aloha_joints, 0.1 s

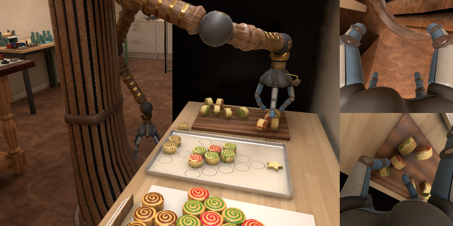R joints 19 71 -95 73 72 -80 -115, 751 -19 979, 0 0 -100, -99 14 0, 54, tips 0 -37 179, 146 0 158, 0 37 179, -146 0 157. L joints -32 -43 5 84 6 -41 86, 65 298 524, -1 0 -100, -47 -88 0, 195, tips 0 110 179, 110 0 179, 0 -110 179, -110 0 179. Torso joints 522. Base. Camera 540 -1284 1442, -19 91 -38, 98 20 0
[-0.560, -0.759, 0.091, 1.464, 0.100, -0.713, 1.503, 1.00, 0.000, 0.110, 0.179, 0.110, 0.000, 0.179, 0.000, -0.110, 0.179, -0.110, 0.000, 0.179, 0.323, 1.231, -1.655, 1.271, 1.261, -1.395, -2.008, 0.28, 0.000, -0.037, 0.179, 0.146, 0.000, 0.158, 0.000, 0.037, 0.179, -0.146, 0.000, 0.157, 0.522, 0.000, 0.000, 0.000]

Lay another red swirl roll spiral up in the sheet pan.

[-0.560, -0.759, 0.091, 1.465, 0.100, -0.713, 1.503, 1.00, 0.000, 0.110, 0.179, 0.110, 0.000, 0.179, 0.000, -0.110, 0.179, -0.110, 0.000, 0.179, 0.318, 1.222, -1.674, 1.253, 1.260, -1.370, -2.013, 0.30, 0.000, -0.039, 0.179, 0.146, 0.000, 0.158, 0.000, 0.039, 0.179, -0.146, 0.000, 0.158, 0.522, 0.000, 0.000, 0.000]
